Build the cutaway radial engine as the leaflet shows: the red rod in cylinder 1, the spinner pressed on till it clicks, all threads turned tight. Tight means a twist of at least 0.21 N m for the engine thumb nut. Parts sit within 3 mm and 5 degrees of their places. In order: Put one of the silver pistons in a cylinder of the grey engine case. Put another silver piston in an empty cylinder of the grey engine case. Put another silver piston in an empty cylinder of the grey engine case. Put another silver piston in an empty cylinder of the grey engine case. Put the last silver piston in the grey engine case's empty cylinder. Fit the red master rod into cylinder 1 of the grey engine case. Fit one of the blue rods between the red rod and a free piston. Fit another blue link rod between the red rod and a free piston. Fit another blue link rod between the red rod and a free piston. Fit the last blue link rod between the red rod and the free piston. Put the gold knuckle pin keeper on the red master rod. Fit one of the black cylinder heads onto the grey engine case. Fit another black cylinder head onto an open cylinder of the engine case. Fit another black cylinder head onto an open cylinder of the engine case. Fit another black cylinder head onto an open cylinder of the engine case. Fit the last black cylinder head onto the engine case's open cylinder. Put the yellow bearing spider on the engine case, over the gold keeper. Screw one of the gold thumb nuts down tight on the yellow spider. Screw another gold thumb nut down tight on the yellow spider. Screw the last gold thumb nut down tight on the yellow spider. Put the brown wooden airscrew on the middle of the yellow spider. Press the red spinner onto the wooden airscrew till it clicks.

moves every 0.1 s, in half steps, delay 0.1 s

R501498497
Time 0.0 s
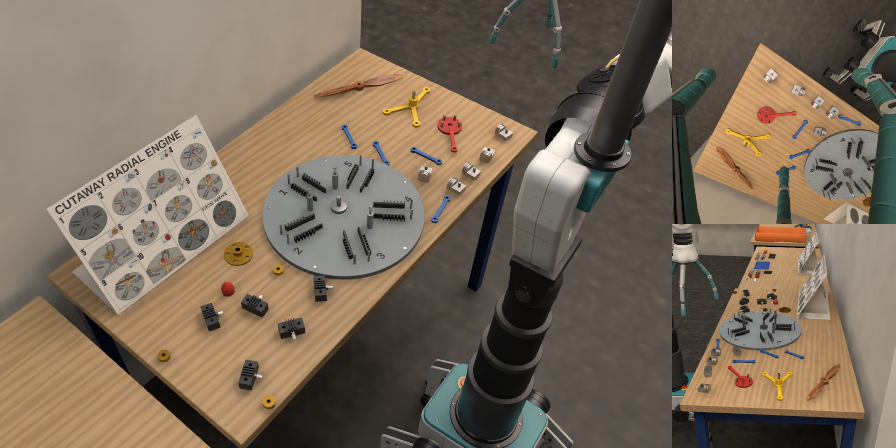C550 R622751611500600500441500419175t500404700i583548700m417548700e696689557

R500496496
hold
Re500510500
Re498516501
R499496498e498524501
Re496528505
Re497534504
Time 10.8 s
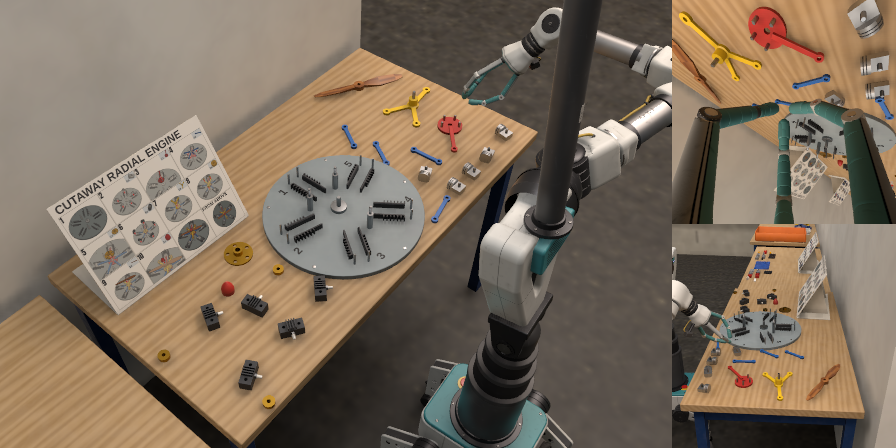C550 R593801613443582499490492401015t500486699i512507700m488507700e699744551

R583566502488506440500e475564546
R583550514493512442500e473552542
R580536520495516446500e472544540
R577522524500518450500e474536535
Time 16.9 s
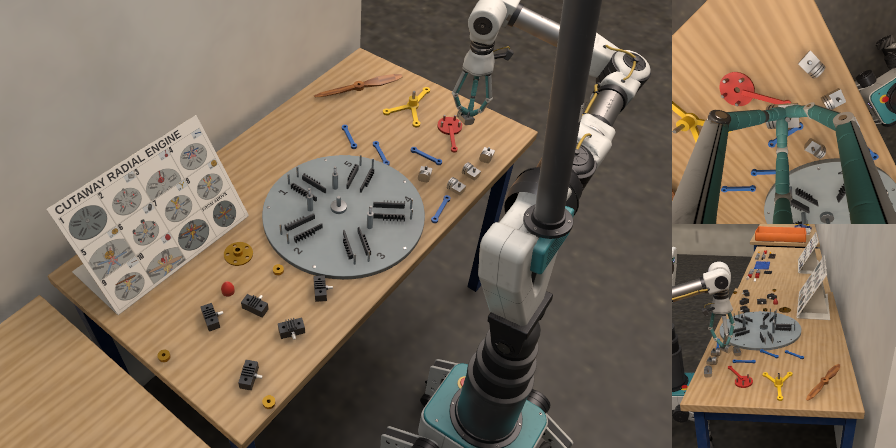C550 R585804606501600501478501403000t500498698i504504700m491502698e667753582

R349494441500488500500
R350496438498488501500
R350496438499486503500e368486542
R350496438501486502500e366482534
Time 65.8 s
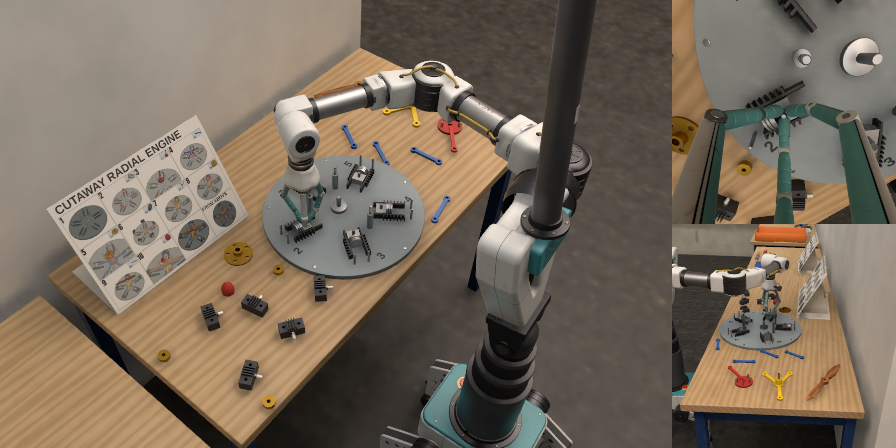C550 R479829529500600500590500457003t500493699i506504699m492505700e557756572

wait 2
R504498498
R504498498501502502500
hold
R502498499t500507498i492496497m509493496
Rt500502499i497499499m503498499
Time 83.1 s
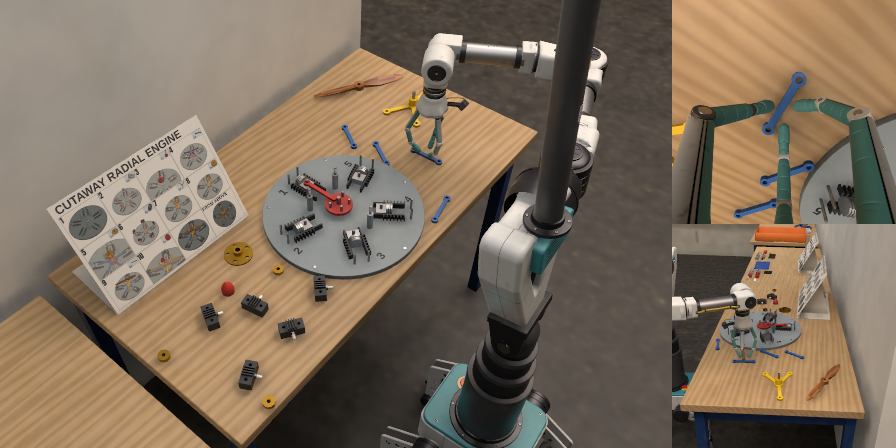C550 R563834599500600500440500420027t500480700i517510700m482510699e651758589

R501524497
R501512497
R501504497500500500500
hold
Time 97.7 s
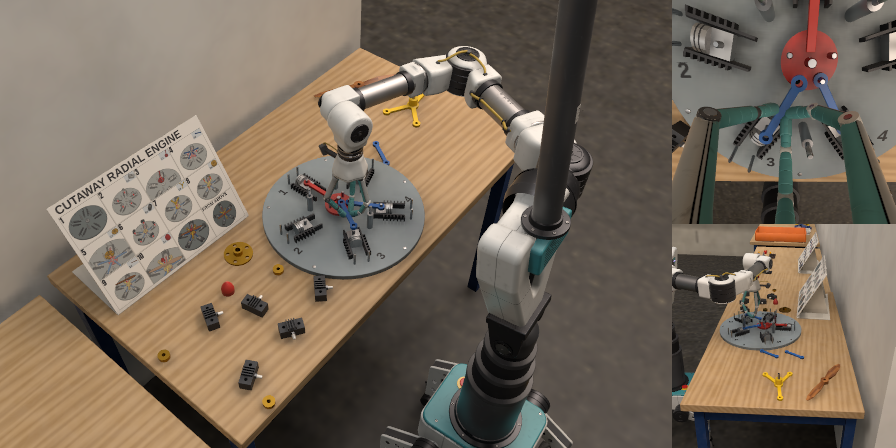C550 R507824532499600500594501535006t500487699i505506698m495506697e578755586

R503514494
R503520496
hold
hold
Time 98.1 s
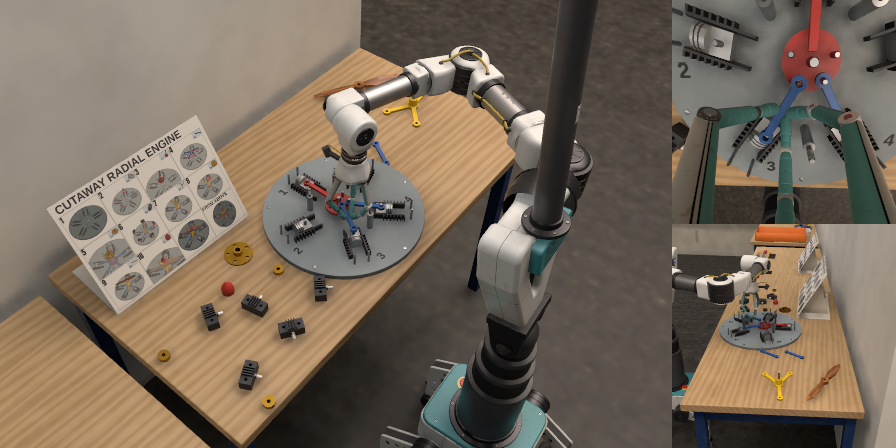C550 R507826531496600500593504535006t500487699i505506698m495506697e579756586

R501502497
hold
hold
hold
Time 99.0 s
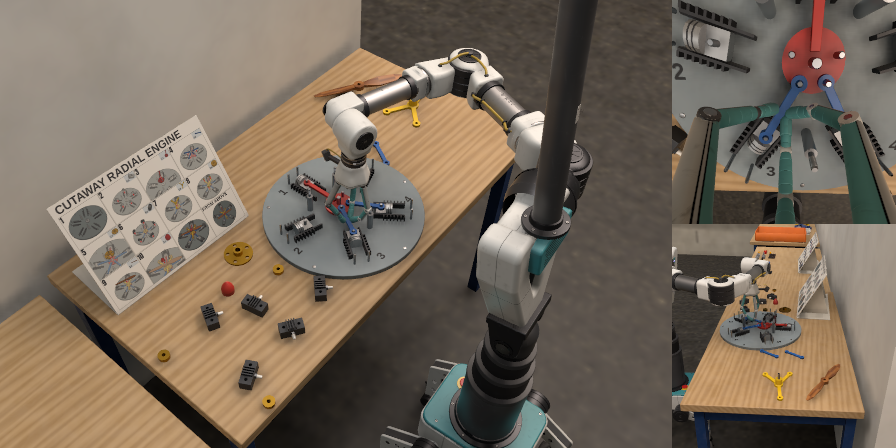C550 R507829531496600500593504535006t500487699i505506698m495506697e579757586

Rt500499500i501500500m499500500
Rt500499500i501501500m499501500
Rt500499500i502501500m498501500
Rt500498500i502501500m498501500
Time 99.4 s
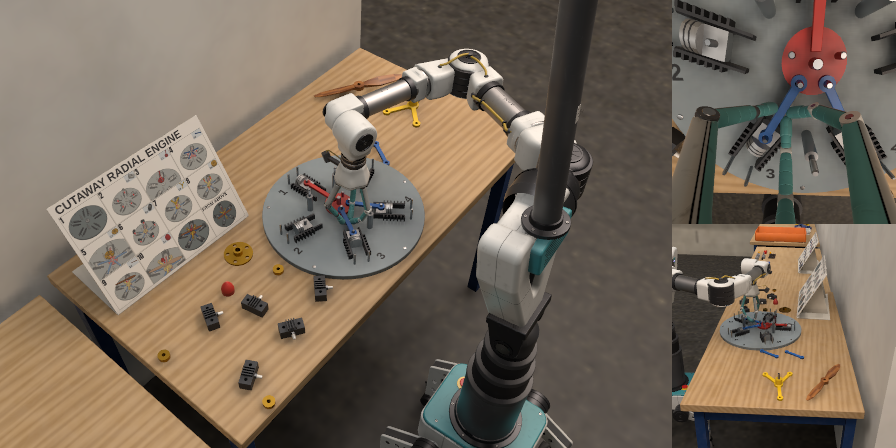C550 R507830531496600500593504535011t500484699i506507698m493507698e579757586

Rt500496500i504501500m496502500
Ri503501500m497501500
Rt500499500i506502501m495501501
Ri506502501m495501501
Ri505501501m495501501
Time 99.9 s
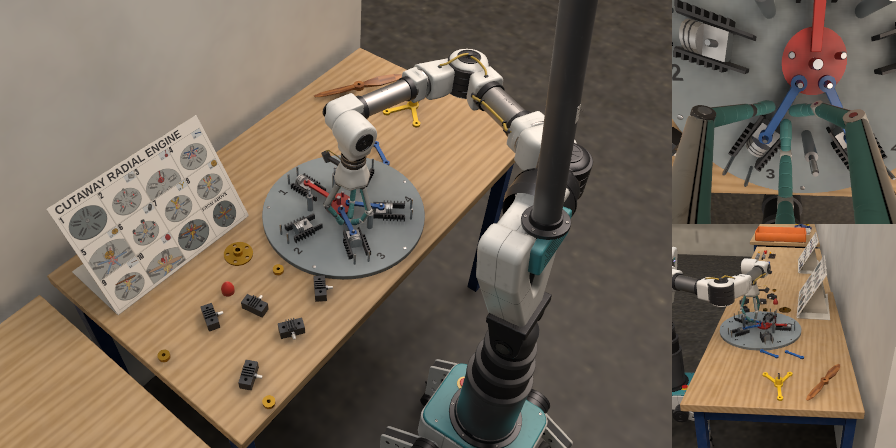C550 R507830531496600500593504535019t500481699i512509699m488509698e579757586

Ri503500501m496501501
hold
Rt500499500i501500500
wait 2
R501482497
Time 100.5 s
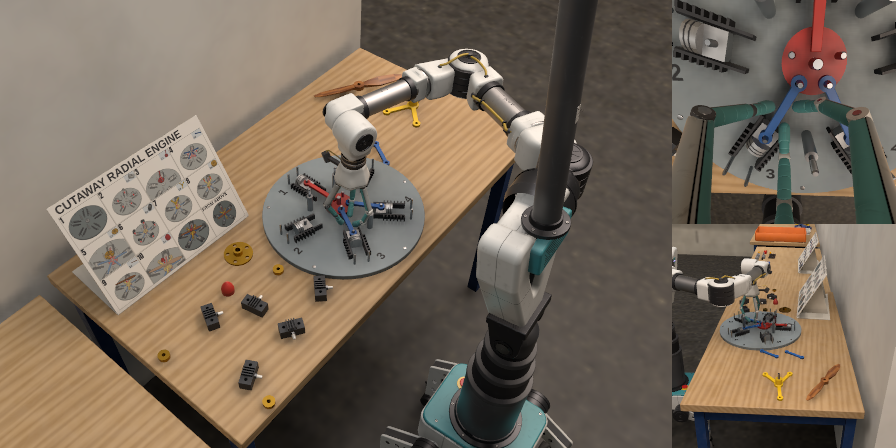C550 R507830531496600500593504535025t500481699i516510699m484510699e579757586

R502462499t500499500i501501500m499500500
R506432511
R512414530i501500500
R523418567
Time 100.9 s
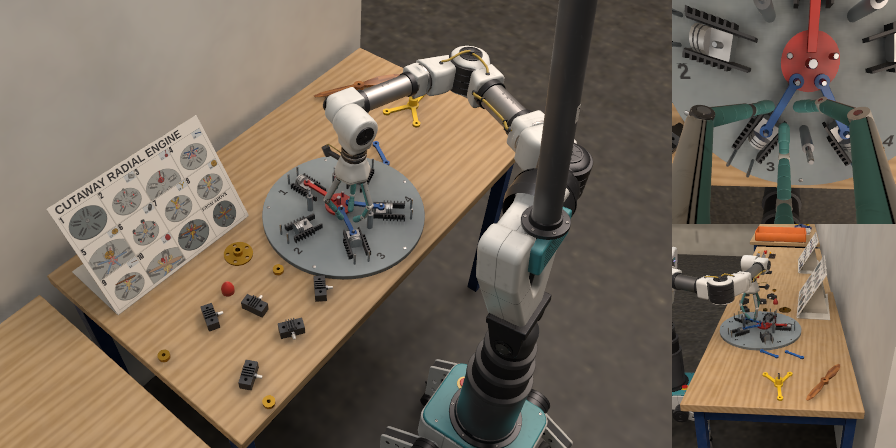C550 R508822533496600500593504536027t500480699i517510699m483510699e581754587

R536436603501502497500
R545462633
R551480648
R552494654501502497500e607502526
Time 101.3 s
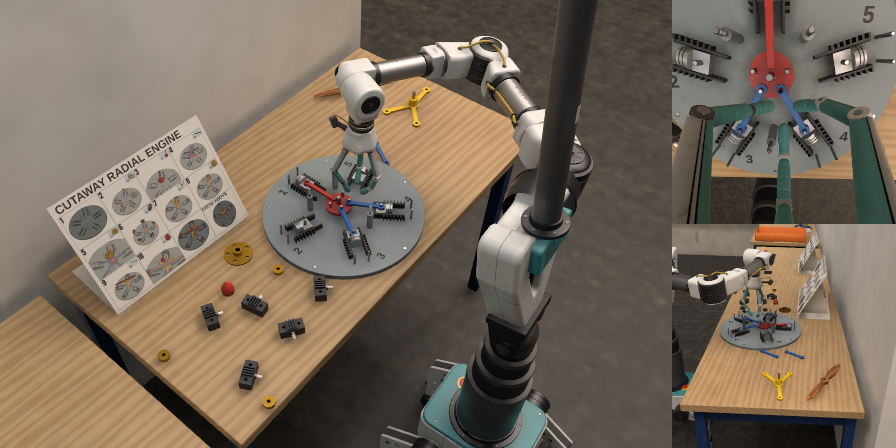C550 R514814552497600500594503535027t500480699i517510699m483510699e595751592

R552500654501502497500e599502519
R550506655501504497500e592502514
R552514654
R550526650503504496500
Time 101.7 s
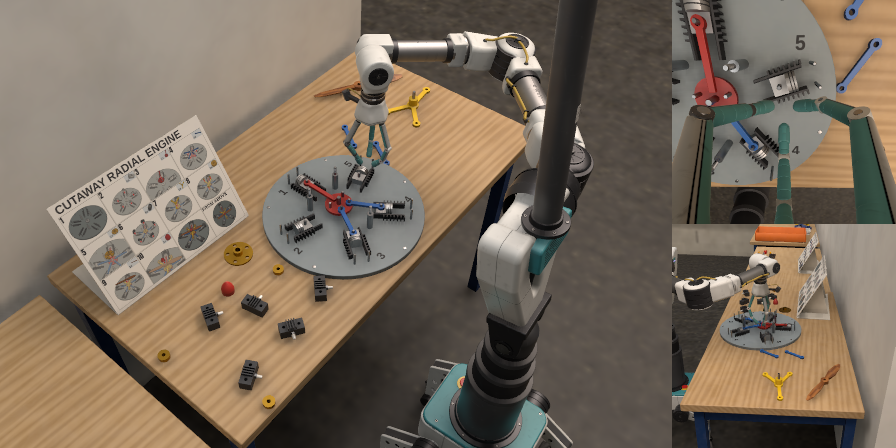C550 R521814574498600499594502534027t500480699i517510699m483510699e607751594

R550540646
R542556627503502496500
R535570606
R526576572
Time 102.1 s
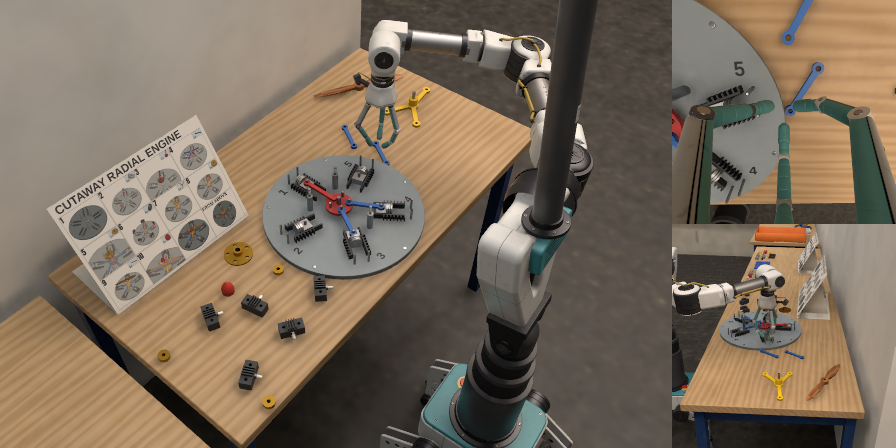C550 R529823599500600500595501532027t500480699i517510699m483510699e618755595

R517570543
R508548519
R503524505
hold
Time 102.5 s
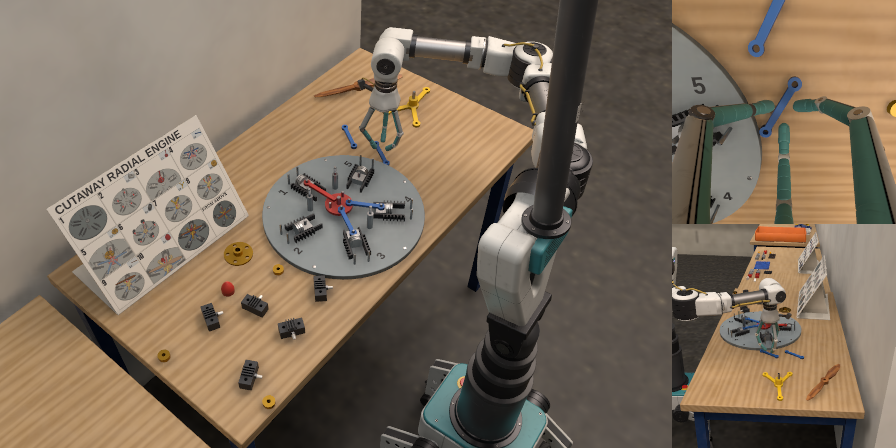C550 R531833605500600500595500532027t500480699i517510699m483510699e620758595

hold
hold
R500512496
R501524493
R501530493
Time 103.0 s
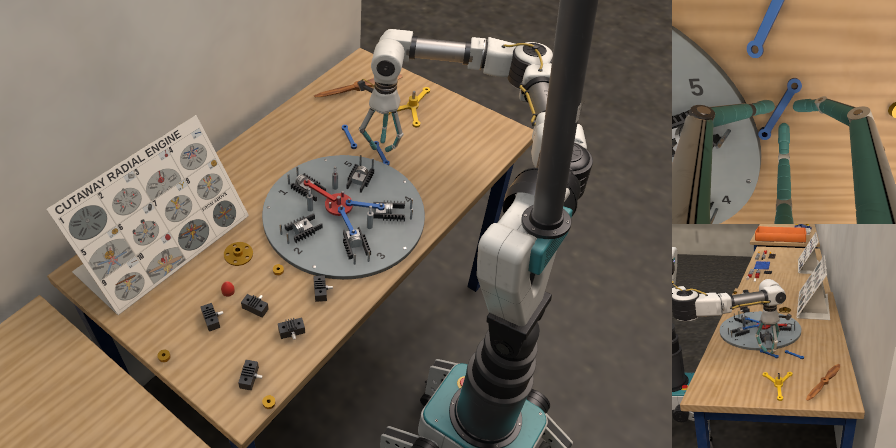C550 R531834605500600500595500532027t500480699i517510699m483510699e620759595

R500524496
hold
hold
R501500497
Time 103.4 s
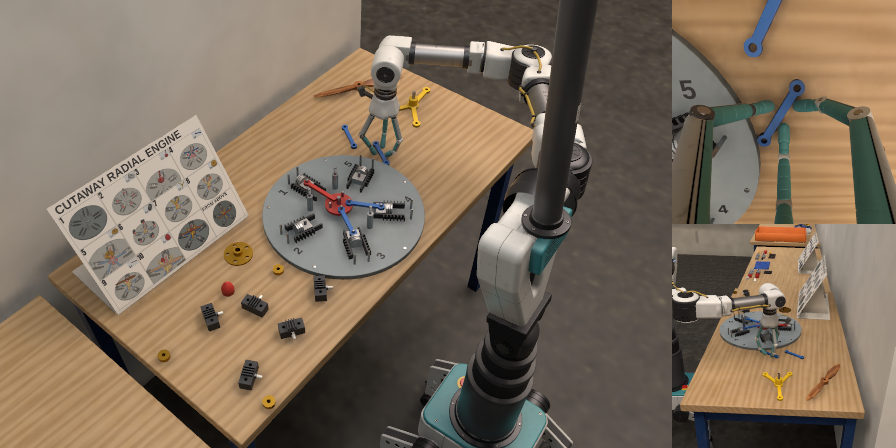C550 R531837604500600500595500532027t500480699i517510699m483510699e620760595

Rt500504500i496498500m504498500
hold
Rt500504500i496498500
Rt500504500i496498500m503498500
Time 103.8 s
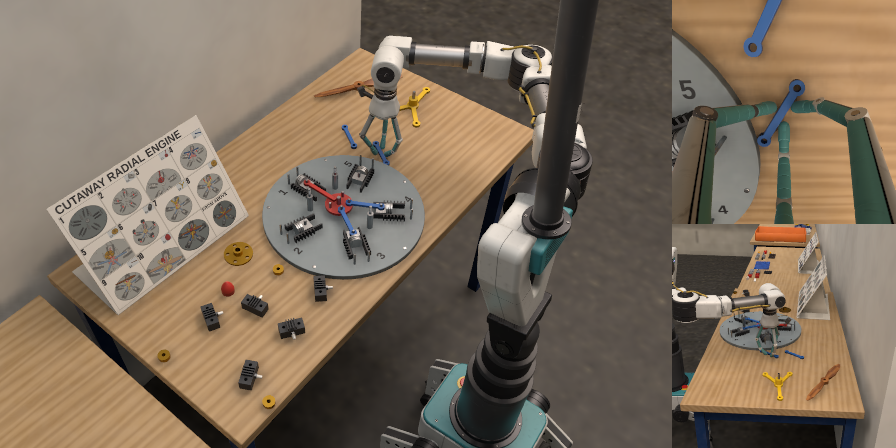C550 R531837604500600500595500532019t500484699i514508699m486508699e620760595

Rt500504500i496498500m503498500
Rt500504500i496498500m503498500
Rt500499500i501500500m504498500
Ri501500500
Rm504497500
Rm500499500
Rt500506498i494496498m505497498
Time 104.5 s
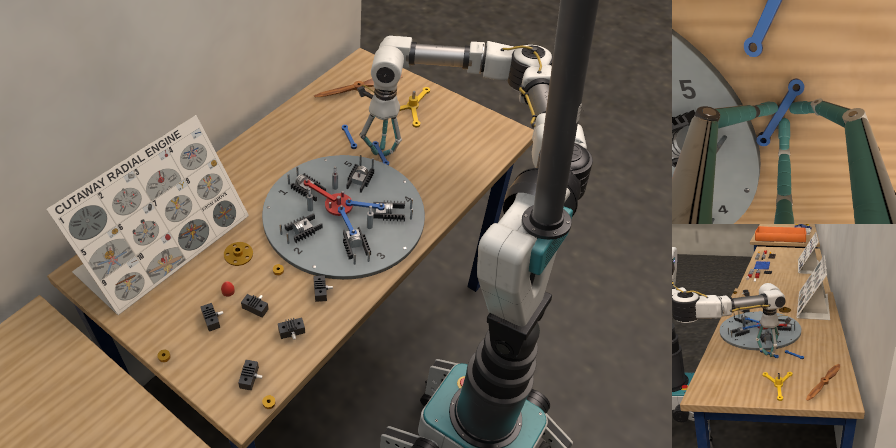C550 R531837604500600500595500532015t500484699i513507699m490506699e620760595

Rt500511496i487492495m510493495
Rt500514495i483490493m516490493
Ri489491495m512490495
Rt500514496i493491497m509490496
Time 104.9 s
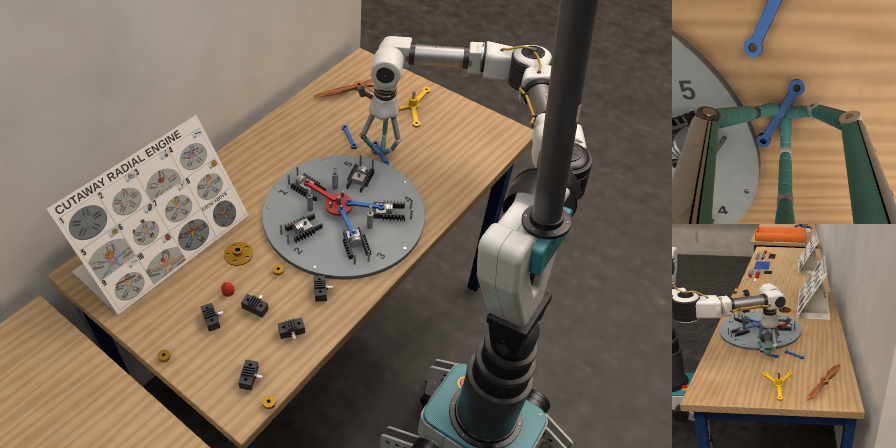C550 R531838604500600500595500532006t500486698i505505697m495505697e620760595

Rt500513496i490492495m511491495
hold
hold
R501486497
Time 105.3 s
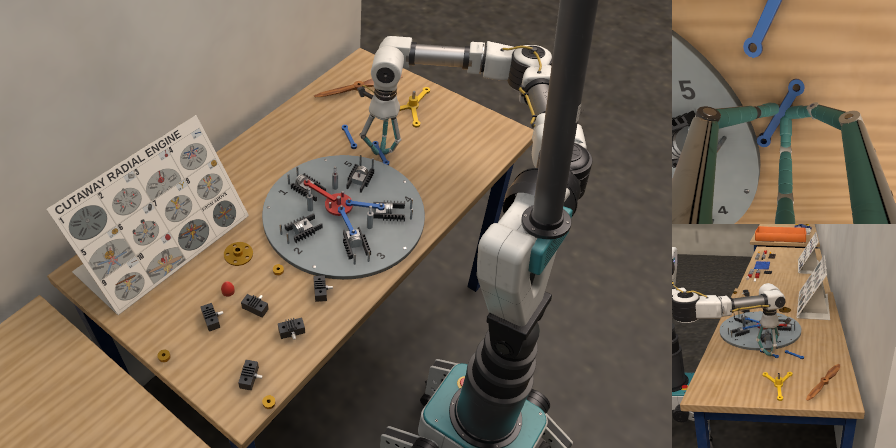C550 R531838604500600500595500532006t500487698i505506697m495505697e620760595

R500472496500502500500
R498442492500510500500e496478500
R493416483500520500500e491468500
R483400464500536500500
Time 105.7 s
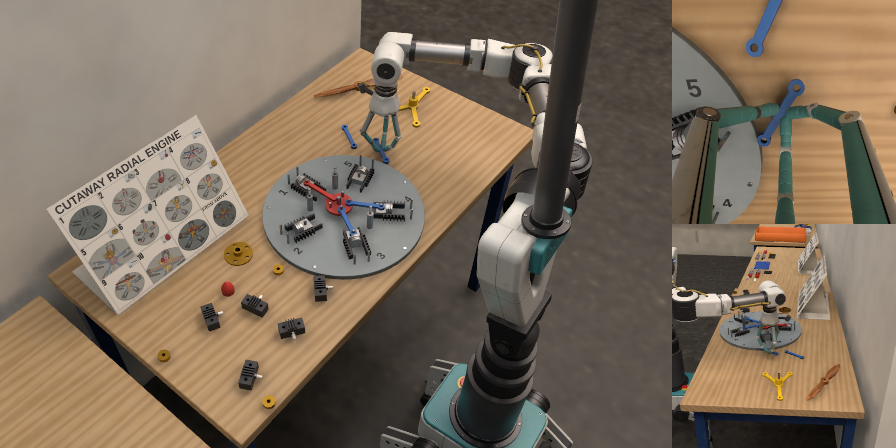C550 R531831604500600500596500528006t500487698i505506697m495506697e620758595

R471400438500550500500
R456418410500562500500
R445438387500570500500
R436464371500574500500
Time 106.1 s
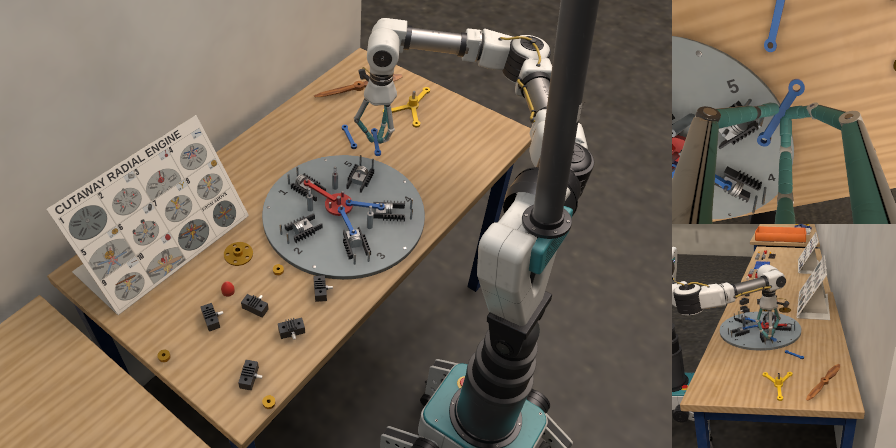C550 R525817592499600500600501498006t500487698i505506697m495506697e614753595

R432486364500576500500
R433508365500572500500e414498488
R438524374500566500500
R453538402498550501500
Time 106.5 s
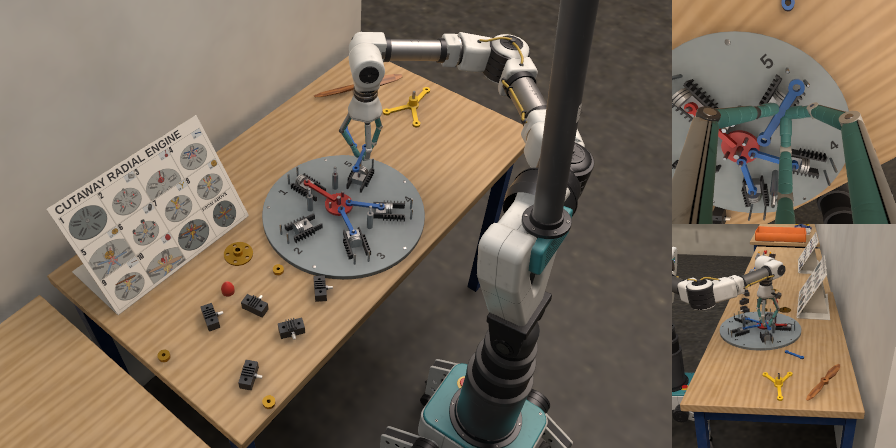C550 R514817571500600501591500459006t500487698i505506697m495506697e600752593

R469544435498532501500
R486536466
hold
hold
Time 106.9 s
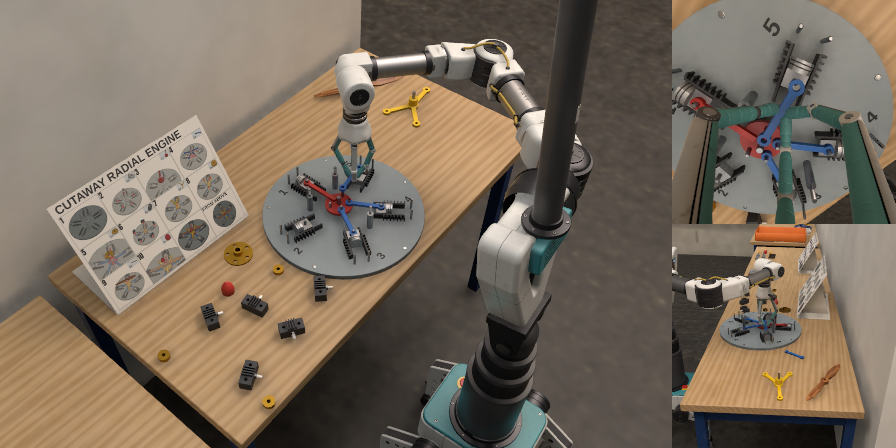C550 R510823563500600501585500447006t500487698i505506697m495506697e594754592

hold
hold
R503498501500498504500
R504500500502496508500
R505502502503496510500
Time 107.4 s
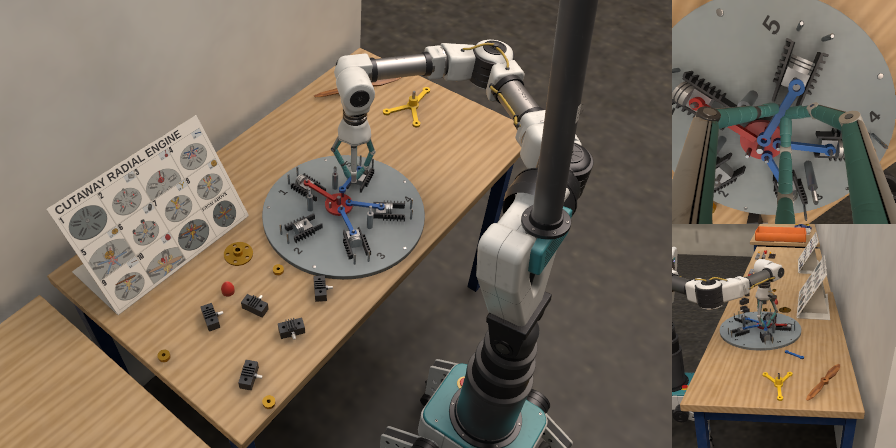C550 R510824563499600500585501447006t500487698i505506697m495506697e596755592

R504506498
R502514499
R501520497
R501516497
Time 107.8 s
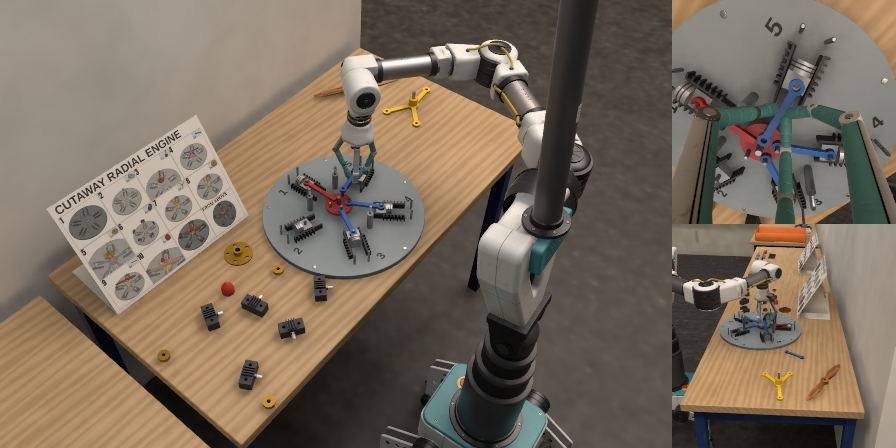C550 R511825564495600501586505449006t500487698i505506697m495506697e598756593

hold
hold
hold
R500506496504500498500
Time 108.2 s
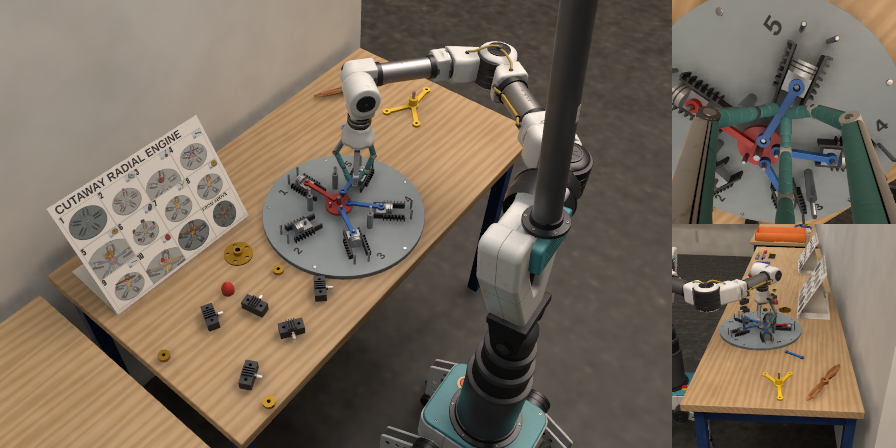C550 R511827564495600501586505449006t500487698i505506697m495506697e598756593

R500514496506500499500
R500516496508500498500
R498512496t500509497i493494496m508493496
Rt500503499i497498499m503498499
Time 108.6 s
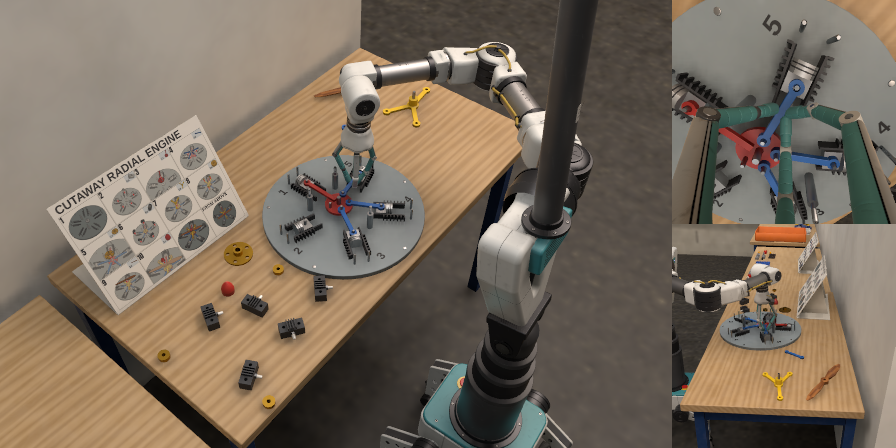C550 R511829564496600504586506449006t500487698i505506697m495506697e596757592

R501502497t500499500i501500500m499500500
R501500497t500499500i501501500m499500500
Rt500498500i502501500m498501500
Rt500498500i502501500m498501500
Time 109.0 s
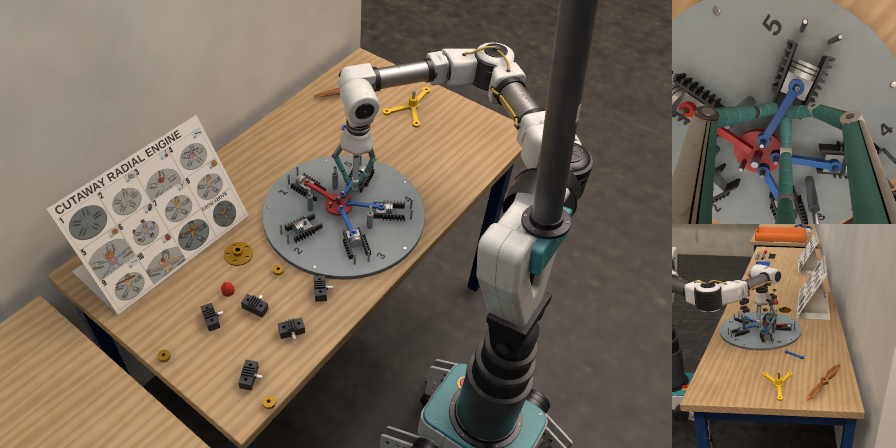C550 R511830564496600505586506449011t500484699i507507697m494507698e596757592

Rt500497500i503501500m497501500
Rt500498500
Ri505502501m494502501
Ri506502501m493502501
Rt500500501i506501502
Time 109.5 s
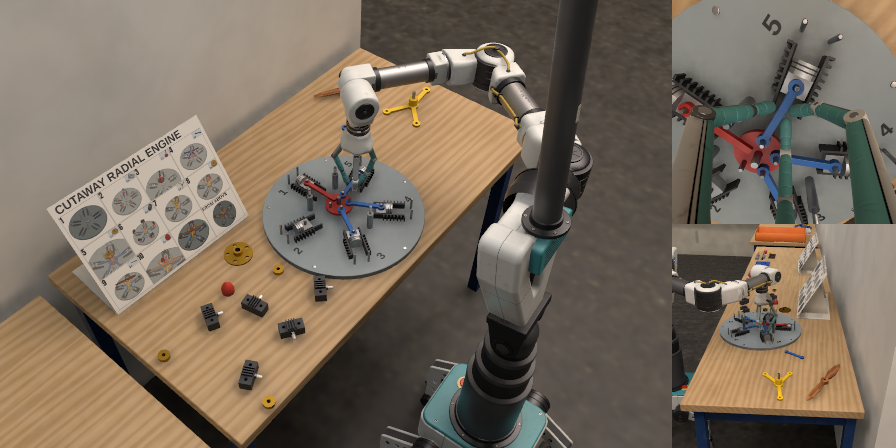C550 R511830564496600505586506449018t500481699i511509698m489509698e596757592

Rm497501501
Ri502500501m498500501
hold
hold
R501480497t500499500i501501500m499501500
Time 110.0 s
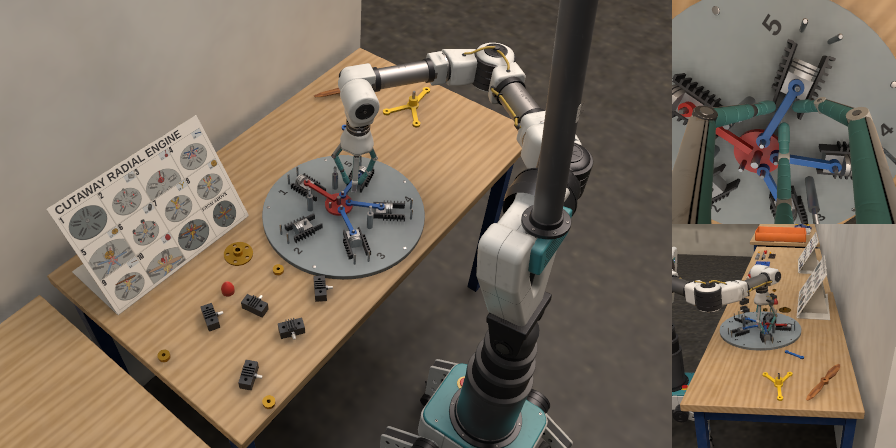C550 R511830564496600505586506449025t500481700i516509699m483510699e596757592

R500462504500498500500
R499438528500488500500
R499426557499476498500t500499500
R498436597496458497500
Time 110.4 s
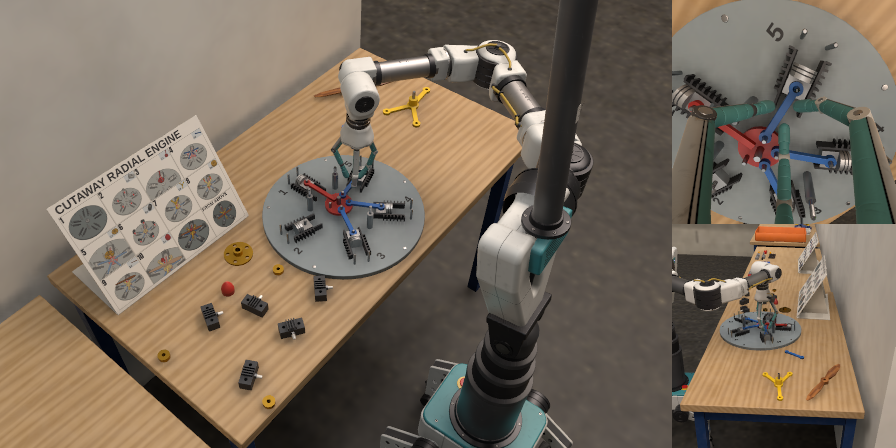C550 R510823567496600505588506453027t500480700i517510700m483510700e597754592

R497454632498444496500
R497478652498436496500
R497494661498432496500
R496508664498432496500
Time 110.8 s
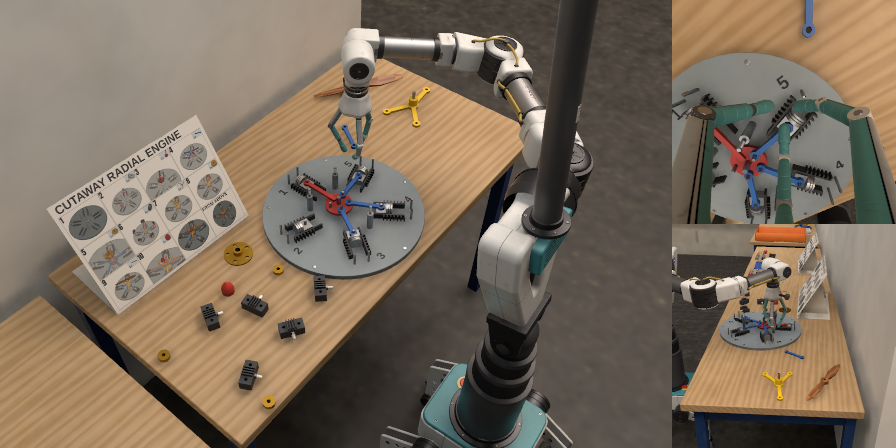C550 R510817589497600501599503483027t500480700i517510700m483510700e600753593

R496522659500432496500
R496544648501434497500
R497560625503440496500
R499570590504456498500
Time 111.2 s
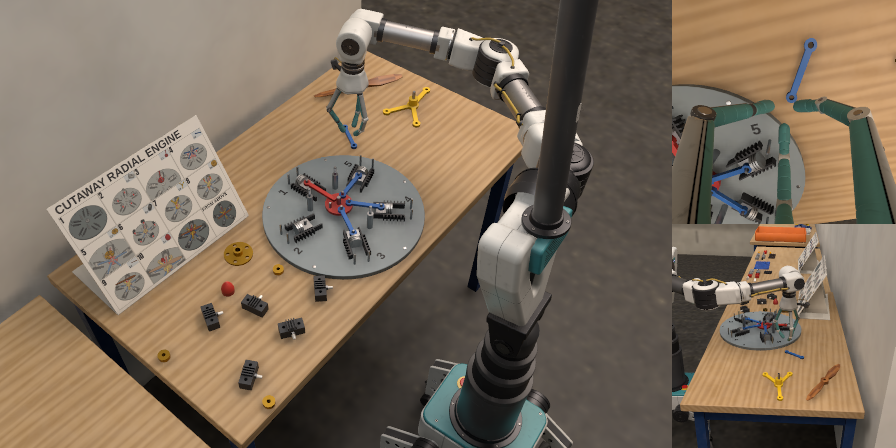C550 R509823614499600499598501519027t500480700i517510700m483510700e596755592

R499566553504472498500
R499546523
R502524508
hold
